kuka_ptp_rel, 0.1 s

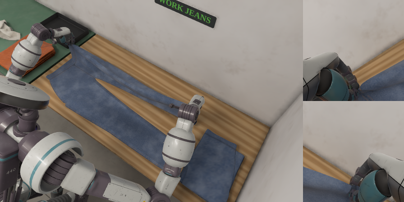R joints 59 50 -3 107 45 -76 14, 787 -474 188, 25 -1 -97, 97 0 25, 0, tips 22 55 150, 31 71 155, 6 68 153. L joints 53 46 7 108 44 -79 8, 759 503 165, 24 0 -97, -97 -1 -24, 0, tips 23 -54 150, 31 -71 155, 6 -67 153. Torso joints 387. Base. Camera -25 -688 1348, 50 31 -81, 58 -81 4

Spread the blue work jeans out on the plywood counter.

R: PTP_REL {A1 -2.72, A2 0.58, A3 2.20, A4 2.33, A5 0.21, A6 0.58, A7 0.90}
L: PTP_REL {A1 -1.92, A2 -0.01, A3 1.75, A4 1.61, A5 0.29, A6 0.55, A7 0.16}
